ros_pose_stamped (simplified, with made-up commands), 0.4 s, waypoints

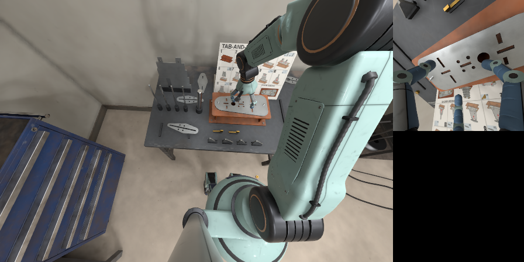R 463 -28 908, -1 -27 -96, 87 47 -14, 99, tips 0 -57 146, 50 28 146, -50 29 147. Base. Camera 29 213 1501, 37 2 -93, 5 -100 0
pose: {position: {x: 0.4635, y: -0.0281, z: 0.9079}, orientation: {x: 0.501, y: 0.854, z: -0.121, w: 0.066}}
gripper: {position: 0.0986}
thumb: {thumb_x: 0.0000, thumb_y: -0.0567, thumb_z: 0.1465}
index: {index_x: 0.0501, index_y: 0.0285, index_z: 0.1463}
middle: {middle_x: -0.0500, middle_y: 0.0289, middle_z: 0.1468}
base: {forward: 0.0000, left: 0.0000, turn_left: 0.000}

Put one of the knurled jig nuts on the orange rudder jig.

pose: {position: {x: 0.4553, y: -0.0457, z: 0.9339}, orientation: {x: 0.440, y: 0.891, z: -0.095, w: 0.053}}
gripper: {position: 0.0709}
thumb: {thumb_x: 0.0000, thumb_y: -0.0443, thumb_z: 0.1465}
index: {index_x: 0.0347, index_y: 0.0202, index_z: 0.1463}
middle: {middle_x: -0.0362, middle_y: 0.0207, middle_z: 0.1469}
base: {forward: -0.0001, left: 0.0000, turn_left: 0.000}
